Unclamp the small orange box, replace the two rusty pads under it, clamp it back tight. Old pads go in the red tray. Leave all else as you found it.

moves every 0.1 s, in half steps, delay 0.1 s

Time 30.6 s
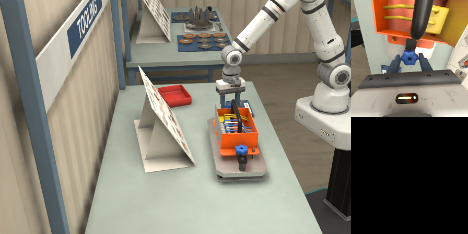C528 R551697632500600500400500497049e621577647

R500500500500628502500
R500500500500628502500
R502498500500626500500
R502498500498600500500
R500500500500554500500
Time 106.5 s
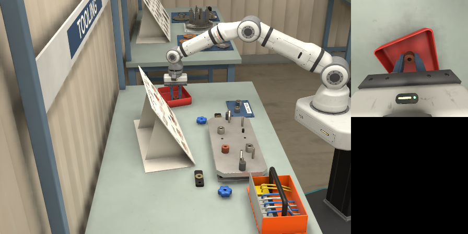C528 R495722711500600500400500499027e577626684

hold
hold
R500500500500500500517
hold
hold
hold
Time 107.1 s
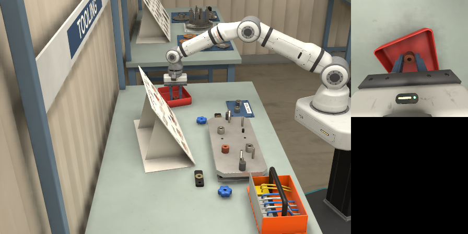C528 R495722711500600500400500499040e577626684

hold
hold
R500494500
R502484500
R506468500
R516452497
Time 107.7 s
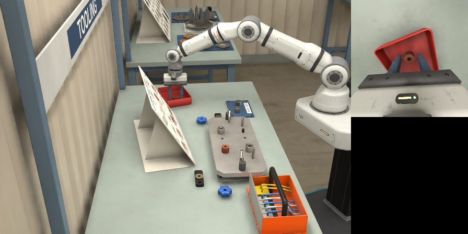C528 R495720711500600500400500499044e578624684

R539442491
R575448484
R606462476
R622478473
R627488471
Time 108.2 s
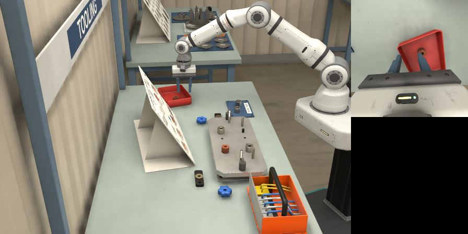C528 R511709707499600500400499499044e591602680

R628496472
R629500470
R629502470
R627502471
R627502471
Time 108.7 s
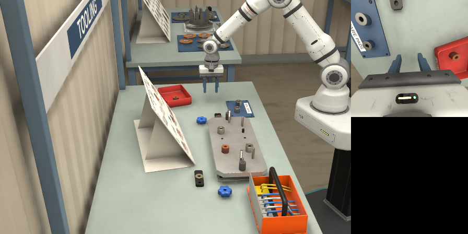C528 R543708700499600500400499499044e611585675

R618502473
R598500477
R571500483
R545500491
R524500496
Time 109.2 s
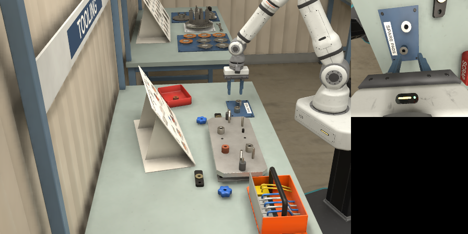C528 R568708694499600500400499499044e624577672

R510500499
hold
hold
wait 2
R500516500
R500532500
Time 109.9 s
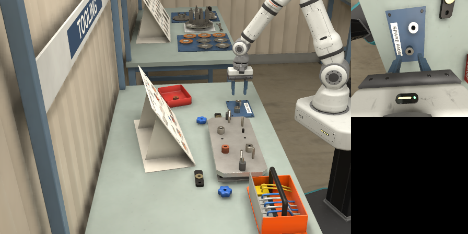C528 R570708694500600500400500499044e624577672

R500552500
R500558500
R500548498
R500528498
R500510500
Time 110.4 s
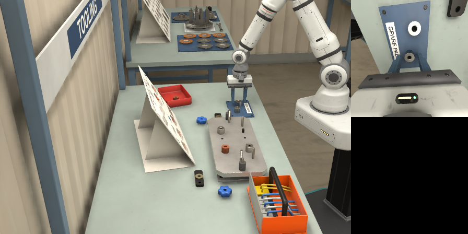C528 R570720694500600500400500499044e615582675

hold
hold
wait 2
R502500500500498500460
R500500500500498500460
R500500500500500500460
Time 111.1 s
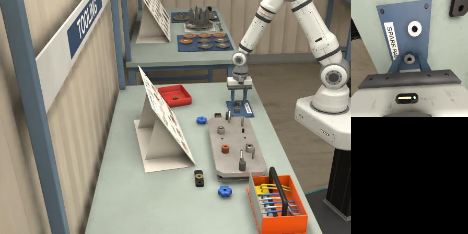C528 R570721694500600500400500498044e615582676

hold
R500500500500500500465
hold
hold
hold
R500492498
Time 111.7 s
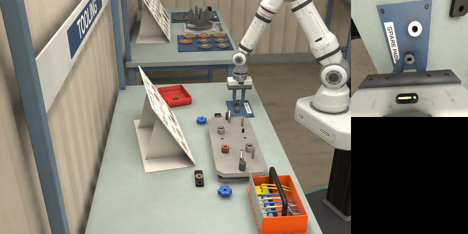C528 R570721694500600500400500498027e615582676

R500480498
R499462484
R497446460
R495436429
R493438403
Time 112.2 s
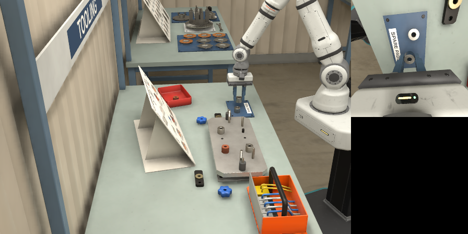C528 R569711686500600500400500498027e622577669

R490446389
R489454381
R489458379
R489460377
R489464377
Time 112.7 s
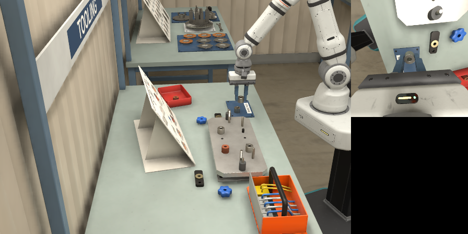C528 R567699657500600501400500498027e631572656

R489468375
R489474375
R488480373
R487496375
R487514379
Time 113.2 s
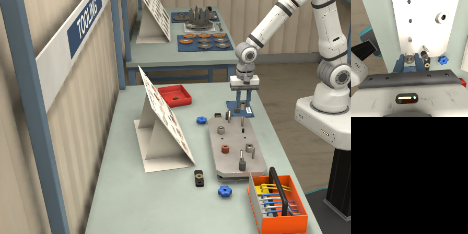C528 R564693626500600501400500498027e632573646

R492534399
R493548431
R497548466
R497536488
R500518496
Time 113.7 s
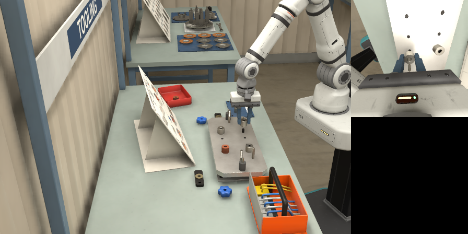C528 R563703611500600501400500498027e623577637

R500506500
hold
hold
R500500500
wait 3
R500500500
R500504500
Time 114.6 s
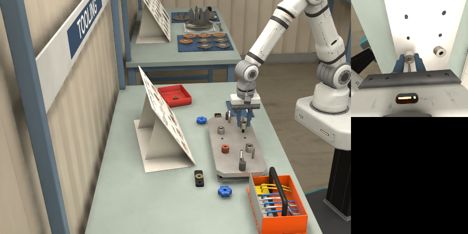C528 R563704611500600500400500498027e622578637

R500506500
R500508500
R500510500
R500510500
R500510500
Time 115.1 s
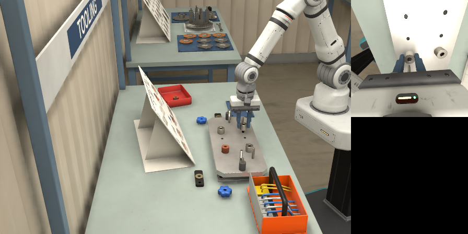C528 R563706611500600500400500498027e621579636

R500510500
R500510500
R500510500
R500510500
R500508500
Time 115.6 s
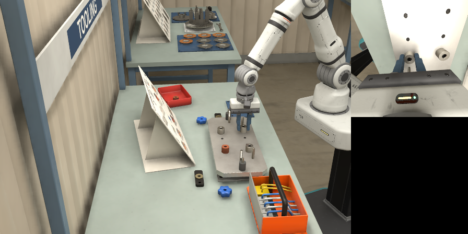C528 R563709611500600500400500498027e619580636

R500504500
hold
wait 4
R500502500500500500517
hold
hold
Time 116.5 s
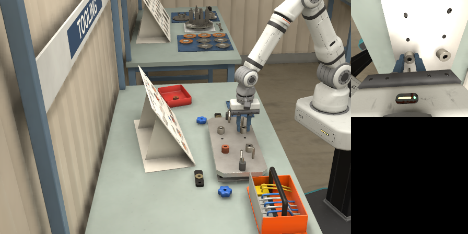C528 R563710611500600500400500498036e618580635

hold
hold
hold
R500490500
R500474500
R497458492
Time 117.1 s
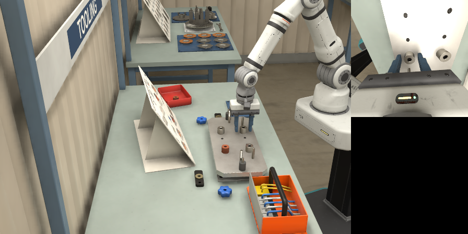C528 R563709611500600500400500498044e620579636

R488448479
R470452452
R448464420
R434482395
R429496382
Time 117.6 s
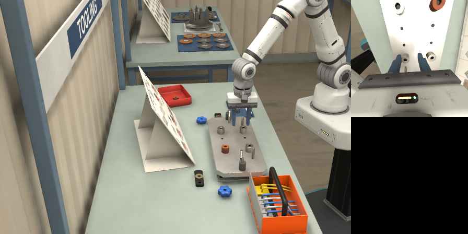C528 R556698599500600500400500498044e618581631

R432510389
R439524403
R457538433
R477550464
R493546489
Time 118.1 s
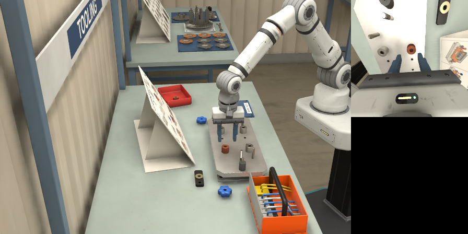C528 R541704576500600501400500498044e606594618

R500534500
R500518502
hold
hold
hold
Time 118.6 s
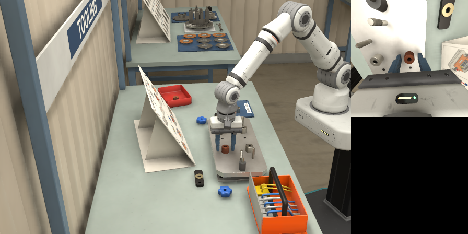C528 R541710576500600500400500498044e604596617

hold
hold
R502500500500500500460
R502500500500500500460
R500500500500500500460
R500500500500500500460
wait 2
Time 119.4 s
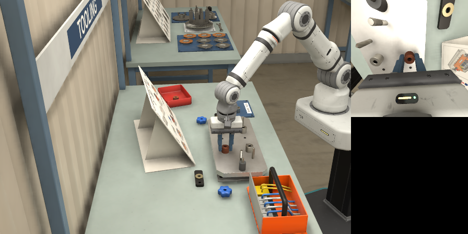C528 R541710576500600500400500498027e605596617

R500492500
R500480500
R498464504
R497452512
R487448537
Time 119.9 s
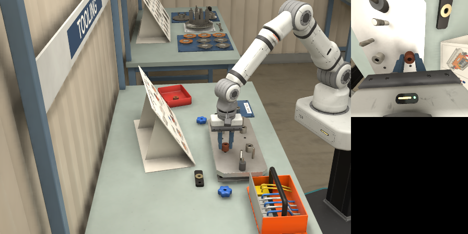C528 R541705576500600500400500498027e606594619

R476452572
R466466604
R461480619
R459492623500500500500
R458498625
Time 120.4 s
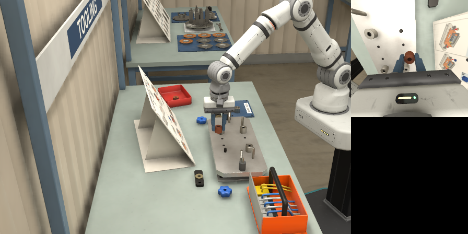C528 R534697597500600500400500498027e606589631

R458502627
R458504627
R458508625
R458510625
R458512625
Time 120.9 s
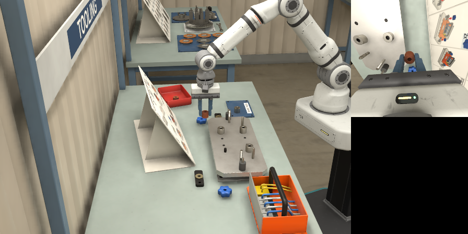C528 R523698629500600500400500498027e600590645

R458512625
R460514625
R458514625
R459514623
R459514623
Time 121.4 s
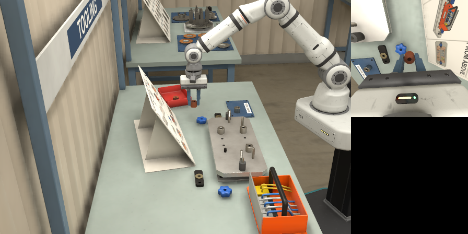C528 R513701660500600500400500498027e593597659

R458514625
R458514625
R458514625
R459514623
R459514623
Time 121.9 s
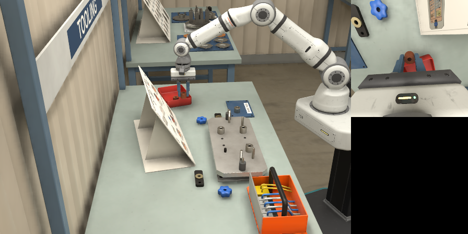C528 R502705692500600500400500498027e584609675

R459514623
R463512614
R471510594
R479506567
R487504539
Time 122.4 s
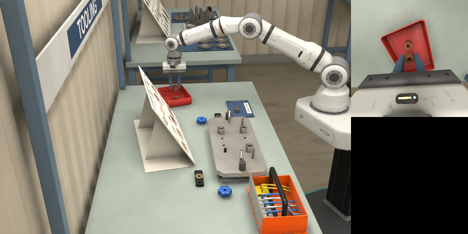C528 R493708719500600499400500498027e578628688

R493502519
R498500506
hold
R500498500
hold
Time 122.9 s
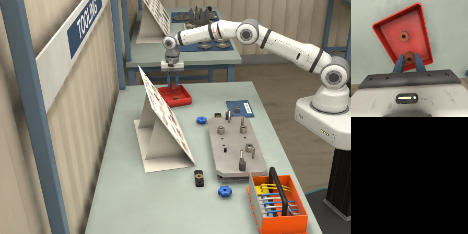C528 R492709723500600500400500498027e577631690

hold
R500508500
R500522500
R500542500
R500552498
R500548498
R500534500
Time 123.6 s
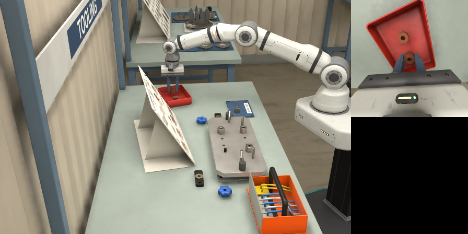C528 R492718723500600500400500498027e576635690

R502522500
R502514500
hold
R500504500
hold
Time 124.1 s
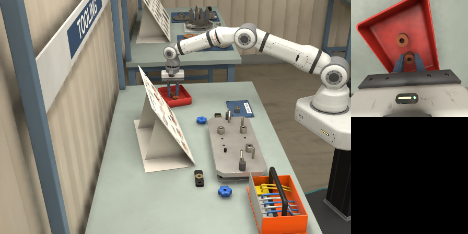C528 R492722723500600500400500498027e575636690

hold
R500500500
hold
hold
hold
R500500500500500500517
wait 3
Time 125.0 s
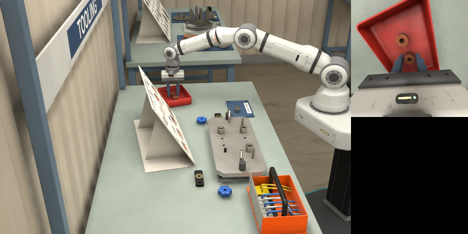C528 R492722723500600500400500498042e575636690

R500494500
R500480500
R506462496
R523446488
R546442471
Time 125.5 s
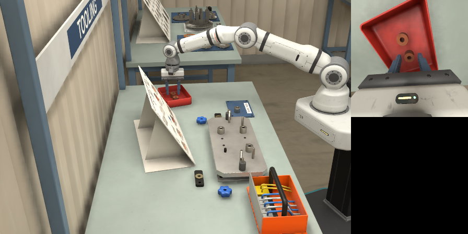C528 R492717722500600500400500498044e577630689

R580450450
R605468434
R620482425
R622490425
R622496425
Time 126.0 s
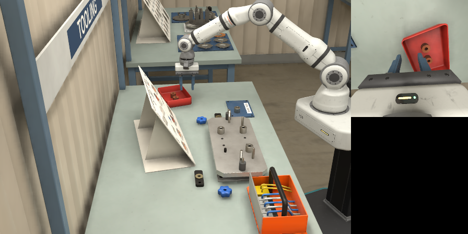C528 R515708708499600500400499498044e594600680

R622500425
R622502425
R622502425
R622502425
R616502428
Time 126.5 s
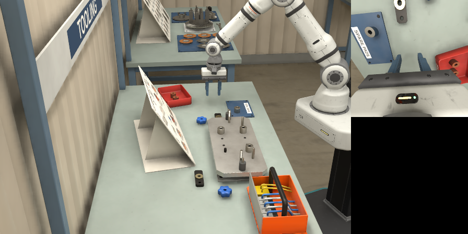C528 R545708689499600500400499498044e612582670

R599502439
R576502454
R548502470
R525502484
R508500495
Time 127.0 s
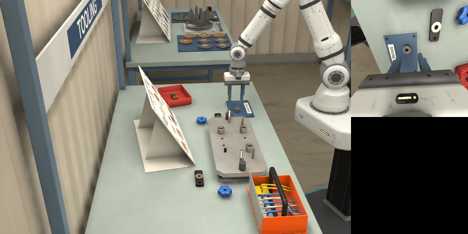C528 R565708677499600500400499498044e623576665

hold
hold
hold
hold
R500514500
R502532498
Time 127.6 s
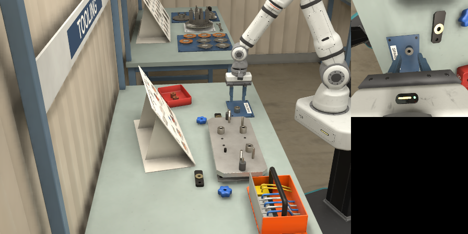C528 R566709677500600500400500498044e622576665

R502552498
R500558498
R500546500
R500528500
hold
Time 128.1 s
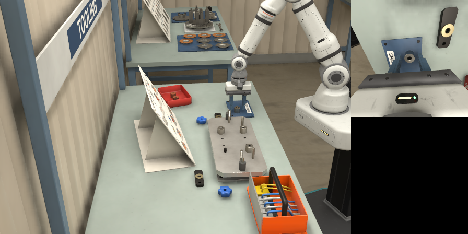C528 R566720677500600500400500498044e613581667

hold
R500500500
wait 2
R500500500500500500460
R500500500500500500460
R500500500500500500460
R500500500500500500460
R500498500500500500467
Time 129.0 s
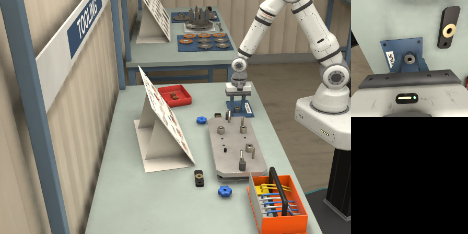C528 R566721677500600500400500498028e613581667

hold
R500490500
R500476500
R497450490
R492422473
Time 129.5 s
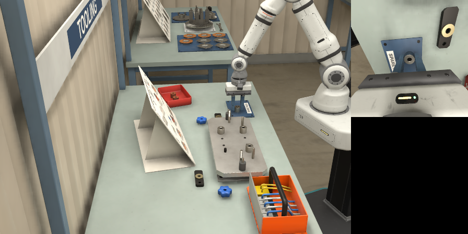C528 R566718677500600500400500498027e617579666

R486408445
R480410414
R474426390
R469444377
R468458371
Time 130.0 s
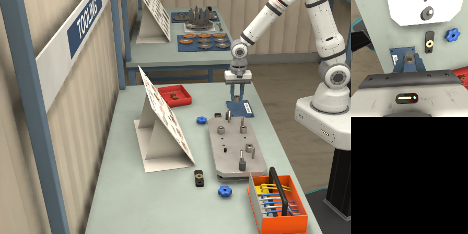C528 R562697658500600501400500498027e629573655

R468470367
R466476365
R466484363
R464488363
R466492363
